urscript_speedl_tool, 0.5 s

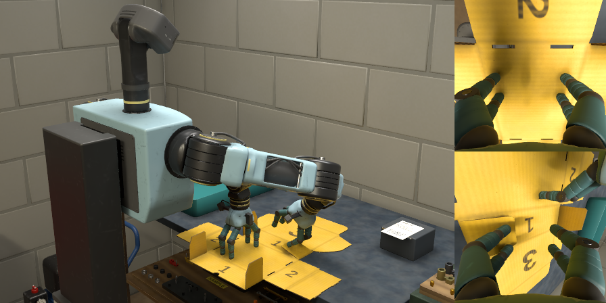R 175 765 1594, -43 79 43, -56 -61 57, 59, tips 19 -37 131, 19 38 131, -19 38 131, -19 -37 131. L 29 803 1572, 0 100 0, 72 0 70, 92, tips 19 54 131, 19 -54 131, -19 -53 131, -19 53 131. Base. Camera 1669, 0 30 95, 100 1 0

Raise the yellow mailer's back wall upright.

speedl(in_tool([0.011, 0.003, -0.103, 0.38, 0.09, 0.03]), a=5) # right
rq_move(179) # right
set_thumb([0.000, 0.023, -0.005]) # right
set_index([0.000, -0.034, -0.007]) # right
set_middle([0.000, -0.034, -0.007]) # right
set_ring([0.000, 0.034, -0.007]) # right
speedl(in_tool([-0.039, -0.004, -0.047, 0.00, 0.00, -0.01]), a=5) # left
rq_move(40) # left
set_thumb([0.000, 0.000, 0.000]) # left
set_index([0.000, 0.000, 0.000]) # left
set_middle([0.000, -0.002, 0.000]) # left
set_ring([0.000, 0.003, 0.000]) # left
set_base([0.000, 0.000, 0.000])
